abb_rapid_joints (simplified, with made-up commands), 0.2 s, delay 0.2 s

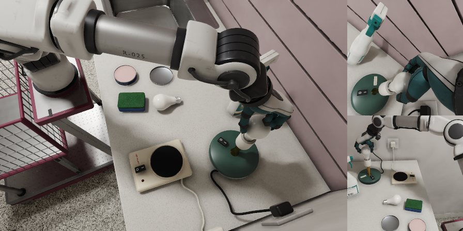R joints 82 42 54 69 -30 46 -26, 752 -673 219, -6 -23 -97, 98 -21 -1, 53, tips 14 12 125, 23 80 125, 6 80 125, -10 41 57. Camera 471 -779 657, 22 42 -88, 91 -41 3
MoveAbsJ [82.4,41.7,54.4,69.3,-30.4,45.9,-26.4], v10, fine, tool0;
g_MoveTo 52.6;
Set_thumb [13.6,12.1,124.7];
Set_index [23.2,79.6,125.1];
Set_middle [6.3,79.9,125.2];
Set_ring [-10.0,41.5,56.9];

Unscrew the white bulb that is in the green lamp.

MoveAbsJ [81.5,59.0,73.7,46.5,-26.0,76.1,-74.3], v500, fine, tool0;
g_MoveTo 38.0;
Set_thumb [15.8,18.7,124.8];
Set_index [23.6,77.4,125.5];
Set_middle [6.4,77.6,125.3];
Set_ring [-10.0,42.9,55.5];
